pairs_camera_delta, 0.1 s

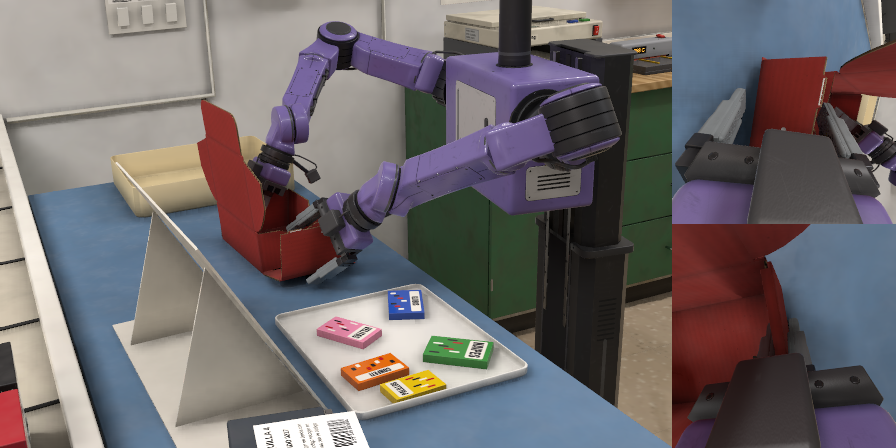R -174 -7 1734, -40 91 10, -44 -29 85, 14. L -51 49 1492, -69 50 52, -36 -86 36, 92. Base. Camera 1481, -5 -94 -34

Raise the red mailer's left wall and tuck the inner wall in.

R: position x=-1 y=+4 z=+1 rotation rx=-0.4 ry=-0.1 rz=+0.4 grip=-3 | L: position x=-8 y=-5 z=+9 rotation rx=+0.5 ry=+0.0 rz=+0.1 grip=+1
